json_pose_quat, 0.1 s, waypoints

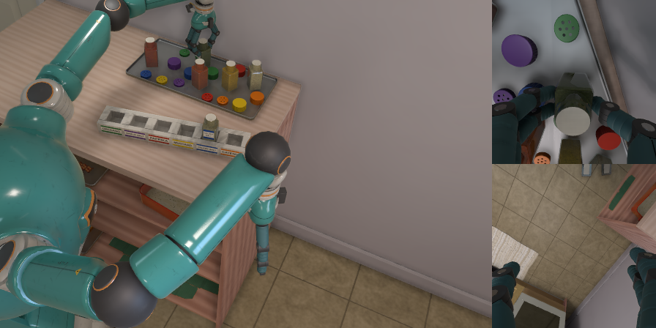R 510 -252 1150, 0 0 -100, 0 100 0, 126, tips 0 -75 146, 12 74 147, -12 74 147. L 535 611 956, 0 0 -100, 87 49 0, 37, tips 0 27 145, 12 -28 147, -12 -28 146. Base. Camera 332 -732 1947, 19 62 -76, 98 -20 8
{"right": {"position": [0.510, -0.252, 1.150], "rotation": [0.000, 0.000, -1.000, 0.000], "gripper": 0.126, "thumb": [0.000, -0.075, 0.146], "index": [0.012, 0.074, 0.147], "middle": [-0.012, 0.074, 0.147]}, "left": {"position": [0.535, 0.611, 0.956], "rotation": [0.002, -0.504, -0.863, 0.000], "gripper": 0.037, "thumb": [0.000, 0.027, 0.145], "index": [0.012, -0.028, 0.147], "middle": [-0.012, -0.028, 0.146]}, "base": [0.000, 0.000, 0.000]}

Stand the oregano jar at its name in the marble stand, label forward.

{"left": {"position": [0.533, 0.601, 0.996], "rotation": [0.001, -0.505, -0.863, 0.000], "gripper": 0.023, "thumb": [0.000, 0.006, 0.138], "index": [0.012, -0.010, 0.142], "middle": [-0.012, -0.011, 0.141]}}
